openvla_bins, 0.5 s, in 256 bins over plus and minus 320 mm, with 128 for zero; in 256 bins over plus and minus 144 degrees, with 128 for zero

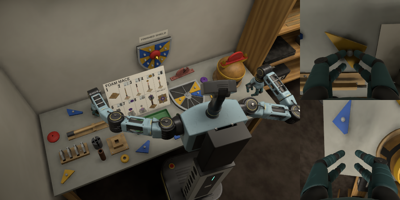R 699 -57 1699, 0 56 83, -53 -70 48, 22, tips 19 -19 131, 19 19 131, -19 18 131, -19 -19 131. L -350 86 1738, 0 56 83, 94 -29 19, 16, tips 19 16 131, 19 -16 131, -19 -17 131, -19 17 131. Base. Camera 1515, 0 -56 -83

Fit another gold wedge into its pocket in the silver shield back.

128 128 128 128 128 128 51 128 128 128 128 128 128 128 128 128 128 128 128 128 127 126 128 128 128 0 128 127 128 128 129 128 128 129 128 128 127 128 128 128 128
